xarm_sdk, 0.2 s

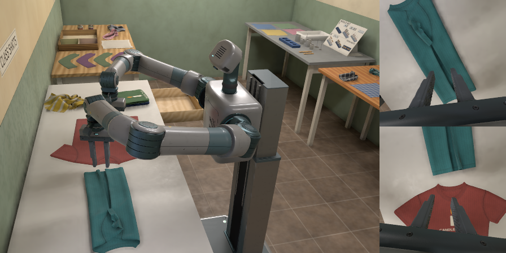R 542 -190 965, 0 0 -100, 96 -26 0, 40. L 601 75 973, 0 0 -100, 96 -27 -1, 40. Base. Camera 569 1283 1805, -23 -84 -49, -97 24 4
right.set_servo_cartesian([542.0, -190.2, 965.4, 179.7, 0.0, 74.8])
right.set_gripper_position(268)
left.set_servo_cartesian([600.6, 75.3, 972.7, -179.7, -0.2, 74.1])
left.set_gripper_position(262)
base.move(0.0, 0.0, 0.0)

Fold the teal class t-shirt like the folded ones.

right.set_servo_cartesian([534.2, -183.9, 952.4, 179.8, 0.0, 64.8])
right.set_gripper_position(248)
left.set_servo_cartesian([629.0, 53.2, 963.8, -180.1, -0.3, 64.6])
base.move(0.0, -0.1, 0.0)
